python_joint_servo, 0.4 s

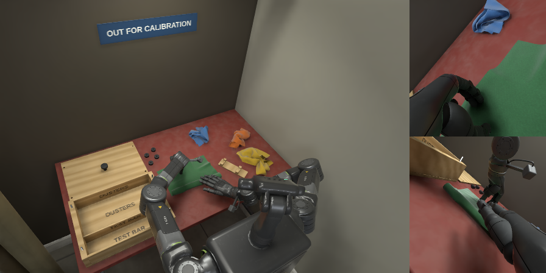R joints 67 58 -108 129 -13 -49 94, 404 -135 864, 34 19 -92, 85 36 38, 30, tips 55 103 75, 27 144 97, 4 153 102, -17 144 97, -40 123 85. L joints 82 1 -104 50 66 -43 45, 633 -56 865, 0 0 -100, -94 35 0, 36, tips 15 -21 124, 24 -72 125, 6 -72 125, -10 -40 66, -21 -39 60. Torso joints 321. Base. Camera -194 369 2026, 60 -40 -69, -49 -87 9
right.servo_j([1.169, 1.021, -1.883, 2.245, -0.221, -0.859, 1.640])
right.gripper.move(0.030)
right.move_thumb(0.055, 0.103, 0.075)
right.move_index(0.027, 0.144, 0.097)
right.move_middle(0.004, 0.153, 0.102)
right.move_ring(-0.017, 0.144, 0.097)
right.move_little(-0.040, 0.123, 0.085)
left.servo_j([1.437, 0.011, -1.817, 0.880, 1.149, -0.758, 0.781])
left.gripper.move(0.036)
left.move_thumb(0.015, -0.021, 0.124)
left.move_index(0.024, -0.072, 0.125)
left.move_middle(0.006, -0.072, 0.125)
left.move_ring(-0.010, -0.040, 0.066)
left.move_little(-0.021, -0.039, 0.060)
torso.move(0.321)
base.move(0.000, 0.000, 0.000)

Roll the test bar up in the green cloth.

right.gripper.move(0.031)
right.move_thumb(0.056, 0.103, 0.074)
right.move_index(0.026, 0.143, 0.096)
right.move_little(-0.040, 0.123, 0.084)
left.servo_j([1.466, 0.028, -1.803, 0.916, 1.154, -0.787, 0.785])
left.gripper.move(0.037)
left.move_thumb(0.015, -0.022, 0.124)
left.move_index(0.024, -0.074, 0.126)
left.move_middle(0.006, -0.073, 0.126)
left.move_ring(-0.010, -0.040, 0.065)
